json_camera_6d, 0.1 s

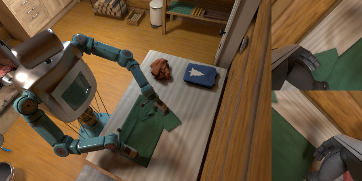R -27 397 1118, 3 51 86, 90 35 -24, 42, tips 15 18 124, 21 75 126, 4 75 125. L 170 151 1239, 4 52 85, -90 -35 26, 42, tips 15 -18 124, 21 -75 125, 4 -75 125. Base. Camera 1223, -11 -55 -83
{"right": {"position": [-0.027, 0.397, 1.118], "rotation": [0.427, -0.785, 0.448, 0.904, 0.352, -0.243], "gripper": 0.042, "thumb": [0.015, 0.018, 0.124], "index": [0.021, 0.075, 0.126], "middle": [0.004, 0.075, 0.125]}, "left": {"position": [0.170, 0.151, 1.239], "rotation": [-0.432, 0.777, -0.458, -0.901, -0.349, 0.258], "gripper": 0.042, "thumb": [0.015, -0.018, 0.124], "index": [0.021, -0.075, 0.125], "middle": [0.004, -0.075, 0.125]}, "base": [0.000, 0.000, 0.000]}

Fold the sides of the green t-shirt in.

{"right": {"position": [-0.008, 0.404, 1.110], "rotation": [0.427, -0.784, 0.451, 0.897, 0.303, -0.322], "gripper": 0.042, "thumb": [0.015, 0.018, 0.124], "index": [0.021, 0.076, 0.126], "middle": [0.005, 0.076, 0.126]}, "left": {"position": [0.183, 0.156, 1.233], "rotation": [-0.433, 0.776, -0.458, -0.896, -0.313, 0.316], "gripper": 0.042, "thumb": [0.015, -0.019, 0.124], "index": [0.022, -0.076, 0.125], "middle": [0.004, -0.076, 0.125]}, "base": [0.000, 0.000, 0.000]}
